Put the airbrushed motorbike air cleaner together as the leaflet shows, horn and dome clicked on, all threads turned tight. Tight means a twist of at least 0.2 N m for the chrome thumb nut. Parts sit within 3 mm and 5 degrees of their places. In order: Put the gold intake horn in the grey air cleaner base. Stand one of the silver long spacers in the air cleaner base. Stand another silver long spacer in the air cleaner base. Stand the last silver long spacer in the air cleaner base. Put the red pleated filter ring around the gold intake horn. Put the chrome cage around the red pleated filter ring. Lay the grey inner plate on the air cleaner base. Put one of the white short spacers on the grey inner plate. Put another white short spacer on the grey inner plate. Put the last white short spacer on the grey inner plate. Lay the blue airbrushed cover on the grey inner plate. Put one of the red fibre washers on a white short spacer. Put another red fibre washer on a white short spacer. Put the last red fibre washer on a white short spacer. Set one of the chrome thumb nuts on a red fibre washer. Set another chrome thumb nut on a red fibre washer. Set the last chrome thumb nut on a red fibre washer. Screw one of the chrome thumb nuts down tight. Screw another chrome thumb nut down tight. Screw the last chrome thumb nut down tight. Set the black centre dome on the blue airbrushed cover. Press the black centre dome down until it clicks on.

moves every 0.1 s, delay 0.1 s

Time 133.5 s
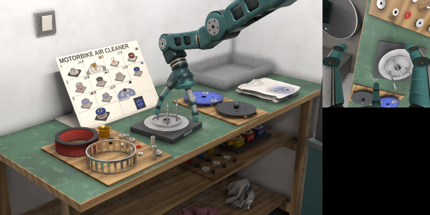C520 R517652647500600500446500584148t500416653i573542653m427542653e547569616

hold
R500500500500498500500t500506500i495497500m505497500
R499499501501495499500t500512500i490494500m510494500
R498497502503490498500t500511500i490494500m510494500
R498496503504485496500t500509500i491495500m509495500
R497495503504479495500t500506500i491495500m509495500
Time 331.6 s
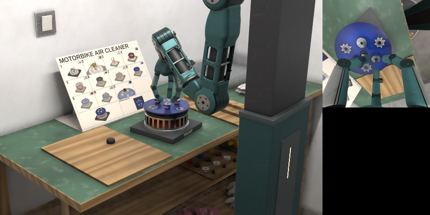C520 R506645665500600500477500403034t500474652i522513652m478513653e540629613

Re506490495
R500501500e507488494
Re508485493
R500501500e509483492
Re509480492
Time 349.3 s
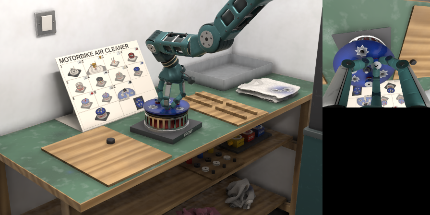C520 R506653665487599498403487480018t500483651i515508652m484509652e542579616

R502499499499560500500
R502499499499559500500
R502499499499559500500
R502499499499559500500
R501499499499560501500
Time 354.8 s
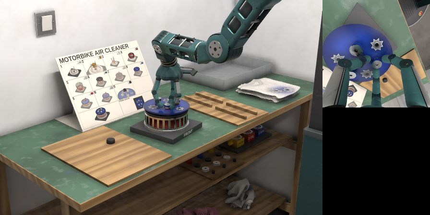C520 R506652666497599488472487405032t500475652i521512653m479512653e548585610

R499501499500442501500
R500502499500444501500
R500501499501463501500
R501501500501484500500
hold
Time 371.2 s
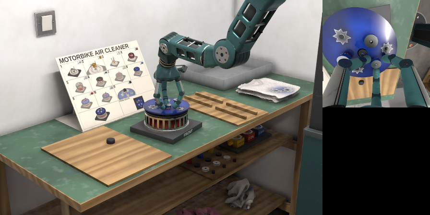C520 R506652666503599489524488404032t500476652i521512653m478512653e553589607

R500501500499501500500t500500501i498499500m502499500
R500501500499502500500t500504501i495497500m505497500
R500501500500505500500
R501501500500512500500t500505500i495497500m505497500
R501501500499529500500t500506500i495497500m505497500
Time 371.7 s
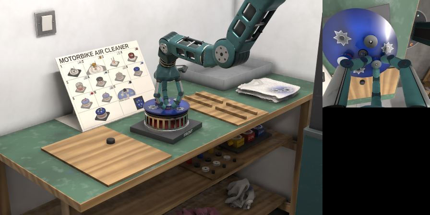C520 R506652666502599488521488403025t500479653i518510653m482510653e553588607

R502501501499547500500t500506500i499499500m501499500
R502501501500557499500t500504498i493496496m507496496
R502502500500559499500t500512493i481489489m519489489
R501501499500560499500t500520488i471484480m529483480
R501500499500560499500t500521487i470483478m530483478
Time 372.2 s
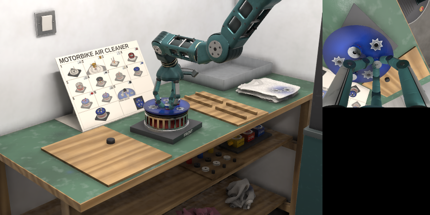C520 R506653666493599489448487416019t500484652i516509653m483510653e547584611

R501500499500559500500t500520488i471484479m530483478
R501499499500559500500
R500499499499559500500i472484480m530484480
R500499499499559500500t500519489
R500499499499559500500
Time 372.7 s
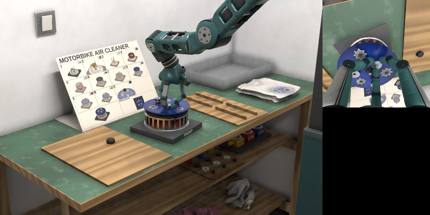C520 R506653665487599501401487503017t500485651i515509652m484509652e540575620

R500499499499559500500
R500499499499559500500
R500499499500559500500i471485480m530484479
R500499500500560500500i471485480m530484479
R500499500500560501500i471485480m530484479
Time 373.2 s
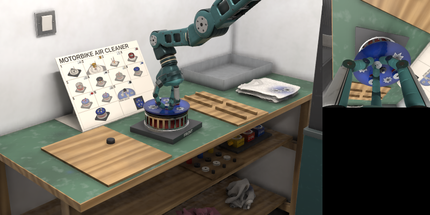C520 R506653665495599511452487587017t500485651i515509652m484509652e540570626

R500499500500560501500i471485479m531484478
R500499500500559501500i471485480m530484479
R500499501500559501500i471486480m531484479
R500499501500560501500i471486480m530484479
R500499501500560501500i471486479m531484478
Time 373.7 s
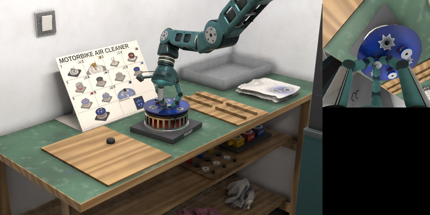C520 R505653665507599511551487585017t500485651i515509652m484509652e548578622

R500499501501560501500i471486479m531484478
R501499501501560501500i471486480m531484478
R501499501501560501500i471486480m531484478
R501499500501560501500i470486480m531484478
R501499500501556500500i470486480m530485479
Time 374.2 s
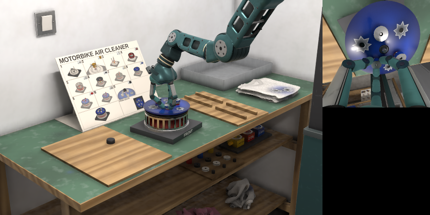C520 R505653666513599499599487499018t500484651i515509652m484509652e555586613

R500500501502537500500i471486480m528486480
R500500502501516500500t500523488i471486480m527486480
Ri471486480m527486480
Ri471486480m527486480
Rt500517492i477489486m522489486
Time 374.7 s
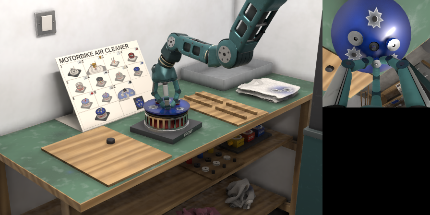C520 R505653665510599493585488450018t500482652i515509652m486508652e556589609

Rt500506497i492496496m508496496
R500500501500499500500t500499500i501500500m499500500
R500500501501496500500t500499500
R500500501501490500500t500498500i501501500m499501500
R501500500501473501500t500498500i501501500m499501500
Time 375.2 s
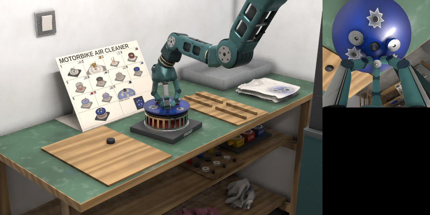C520 R505653665510599494587488452022t500481652i517510653m484509653e556589609

R501499500500455503500t500495500i505503499m496503499
R501500499500446504500t500494500m495503499
R500500500499444505500i503502500m496502500
R500501500498444505500t500499501
R500501501498444504500
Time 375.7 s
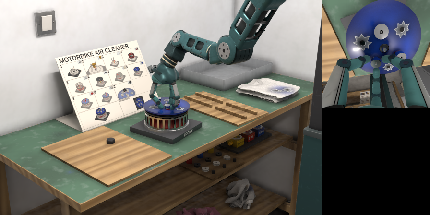C520 R506653665507600501597493522033t500474652i521512652m479512652e556586614

R500501501498448503500
R500502501497453502500t500501500
R500502500497464502500
R500501499498481501500
hold
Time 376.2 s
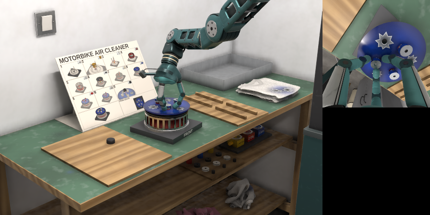C520 R506653666500600500547500588032t500476652i521512652m479512652e548572629

hold
R500501500
hold
hold
Rt500505500i496498500m504498500
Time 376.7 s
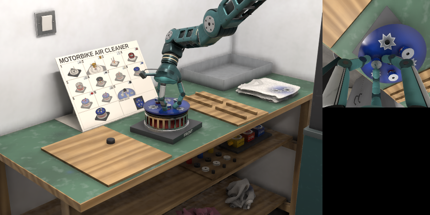C520 R506653665500600500543500590032t500476652i521512652m479512652e547570630

hold
Rt500505500i496498500m504498500
Rt500505500i496498500m504498500
Rt500505500i496498500m504498500
Rt500500499i500500501m504498500
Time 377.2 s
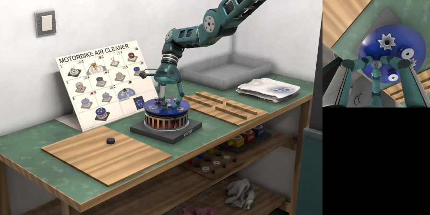C520 R506653665500600500543500590022t500482653i517510653m483510653e547570630

Rt500509495i489494494m511494494
Rt500519490i478487486m522487486
Rt500526485i469482477m530483477
Rt500525486i471483479m528484479
R500500500500504500500
R500501500500512500500
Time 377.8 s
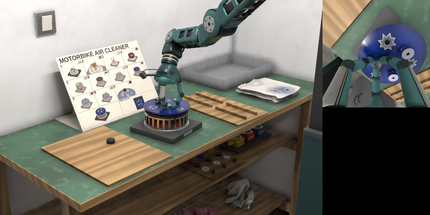C520 R506653665500600500543500590018t500483652i515509651m485509651e547570630

R500501500500523500500
R500501500501535500500
R500501500501544499500
R501501501500548499500
R501501502500548500500
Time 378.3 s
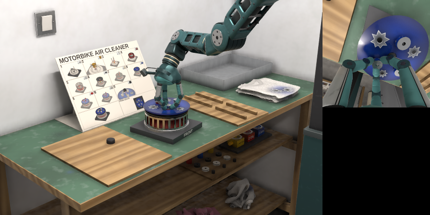C520 R505653665500600500578500563017t500485651i517510652m486508651e553581622

R502501502500548500500
R503501499500549500500
R503501498500549500500
R502501498500549500500
R502501498500548500500
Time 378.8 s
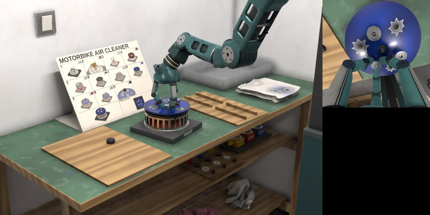C520 R505653666500600500599500486018t500484651i515508651m484509651e560590609

R501501498500538500500t500523487m530483479
R501500498501521500500
hold
hold
hold
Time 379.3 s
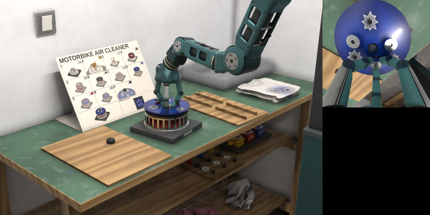C520 R506653666499600500580501440018t500484652i515508651m484509651e561593603

R501500498499499500500t500512494i485492491m517491491
R501500498499498500500t500499500i499500500m501500500
R501499498500497499500i501500500m499500500
R500499498500495499500t500499500i501501500m499501500
R500499499499489499500t500499499i501501499m498501499
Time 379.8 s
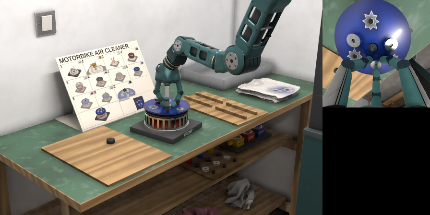C520 R506653665500600500582500443022t500481652i516509652m483510652e561593603

R500499499499480498500t500499499i502501499m498501500
R500499500499466496500t500495500i505503500m496502501
R499498500499454495500t500494500
R499498500499446495500t500494500
R499498500500444495500t500498500m498501500
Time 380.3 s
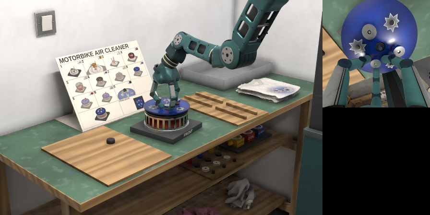C520 R506653665506600500600494494032t500475652i521512652m479512652e559590609

R499499500501444496500
R499499500501444497500
R500499500501444498500t500501500
R501499500500444499500
R501499499500444500500
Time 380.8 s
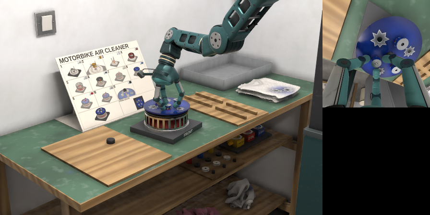C520 R506652665507599510559487580035t500474652i522513652m478513652e551581620

R500499500500444500500
R500500500500444500500
R500500500499444500500
R500500500499444500500
R500499500500444500500
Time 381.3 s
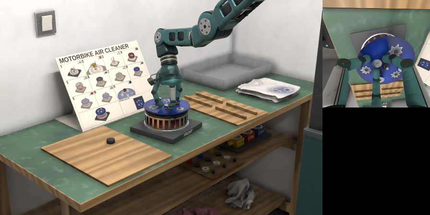C520 R506652665496599511466488593035t500474652i522513652m478513652e542571626

R500500500500444500500
R500500500500444500500
R500500500500444500500
R501500500500443500500
R500500501501444500500
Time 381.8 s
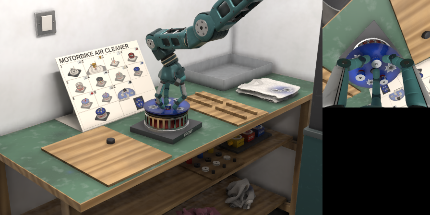C520 R506652665488599502403487522035t500474652i522513652m478513652e539572623

R500500500501444500500
R500499500500444500500
R500498500500445500500
R500493500500449500500
R501488501501453500500
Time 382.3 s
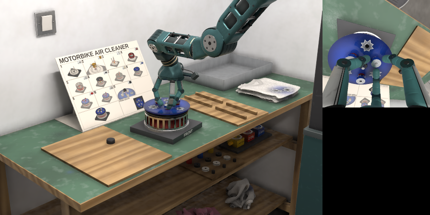C520 R506651665491599491428487432035t500474652i522513652m478513652e544581614

R505485508500458501500
R510487515498460501500
R517493524497461501500
R520501529497461500500
R516510524497461500500
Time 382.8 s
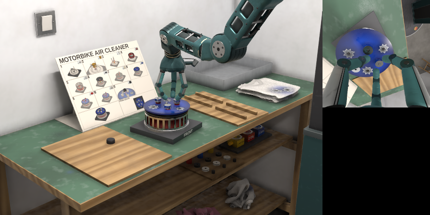C520 R511646672499599485493484401035t500474652i522513652m478513652e551586612

R509515514498463500500
R504515505500471500500
R501511500501480500500
R500506499501490500500
hold
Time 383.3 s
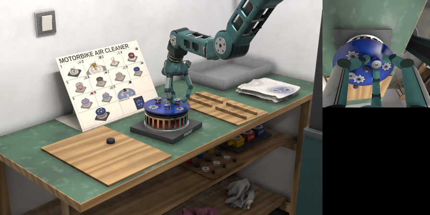C520 R514652678508598484542482411035t500474652i522513652m478513652e554584617

hold
hold
Rt500499501
R500501499
R501501499
hold
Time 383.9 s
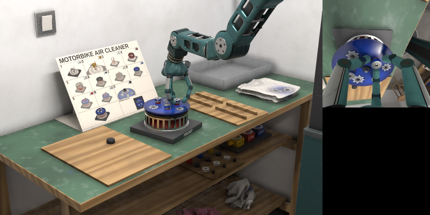C520 R514652678507599485543483411034t500475652i522513652m478513652e554584617

hold
hold
Rt500505500i497498500m504498500
R500502499499502500500
R500502499499505500500t500505500
R500501500500512500500t500505500i497498500m504498500
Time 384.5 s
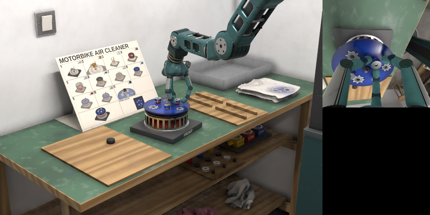C520 R514652678507599484541483410028t500479652i520511652m480511652e555585616

R502501500499529499500t500499500i497498500m504498500
R503501500499547499500t500499500i497498501
R503501500499557499500i497498500m501499500
R503501500500559499500i496498500m499500500
R503501500500559499500i495497500
